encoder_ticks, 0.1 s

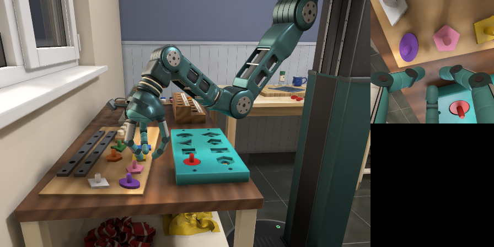R joints -22 34 94 12 -89 165, 551 218 881, 1 1 -100, -75 -66 -2, 26, tips 0 -21 152, 18 10 152, -19 11 152. Torso joints 607. Base. Camera 517 827 1154, -10 -95 -31, -99 11 1
1794,2434,3117,2186,1040,3924,26,0,-21,152,18,10,152,-19,11,152,607,0,0,2048

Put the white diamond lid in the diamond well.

1800,2510,2952,2169,1143,3926,26,0,-21,152,18,10,152,-19,11,152,607,0,0,2048
